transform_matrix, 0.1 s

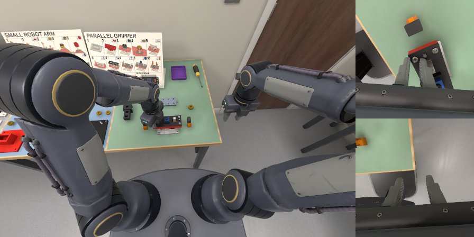R 337 -249 172, 0 0 -100, 0 -100 0, 40. L 384 77 80, 0 0 -100, 88 -48 0, 16. Base. Head -4 58. Camera 40 -6 671, 53 -4 -85, -7 -100 0
right matrix: 1.000 0.004 0.000 0.337 0.004 -1.000 0.003 -0.249 0.000 -0.003 -1.000 0.172; gripper: 0.040
left matrix: 0.483 0.876 0.002 0.384 0.876 -0.483 0.005 0.077 0.005 -0.001 -1.000 0.080; gripper: 0.016
base: 0.000 0.000 0.000
head: -0.071 1.014

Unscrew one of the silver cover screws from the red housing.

right matrix: 1.000 0.004 -0.001 0.337 0.004 -1.000 0.002 -0.249 -0.001 -0.002 -1.000 0.172
left matrix: 0.786 0.618 0.002 0.382 0.618 -0.786 0.004 0.078 0.005 -0.002 -1.000 0.080
